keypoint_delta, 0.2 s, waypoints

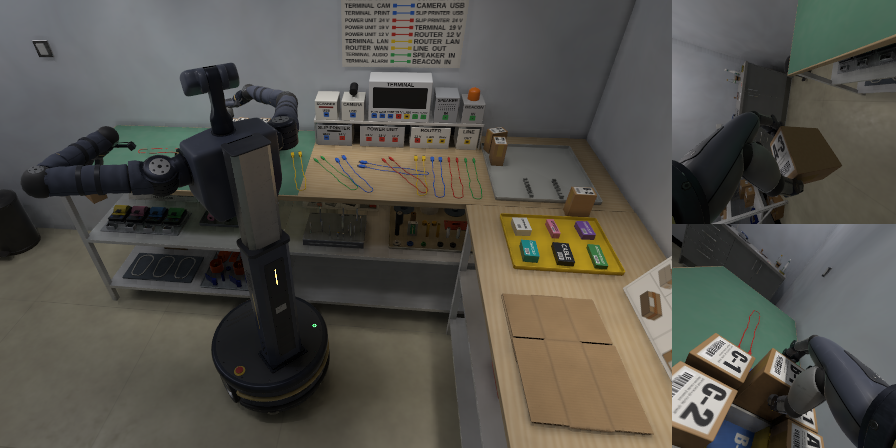R -592 948 2038, -31 95 6, -93 -32 20, 51, tips 15 13 124, 23 79 125, 6 79 125, -10 43 56, -22 41 51. L -949 870 1398, -34 87 -37, 73 0 -68, 73, tips 15 -1 124, 24 -89 126, 6 -90 125, -10 -43 56, -22 -42 51. Base. Camera 1091, -2 62 78, 100 3 0

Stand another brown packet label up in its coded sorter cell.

R501508500486496502513505496t501526495i499489498m500488498r500500500l500500500 L500499500490501510511500490t501473499i499514500m500513499r500500500l500500500 B500500500
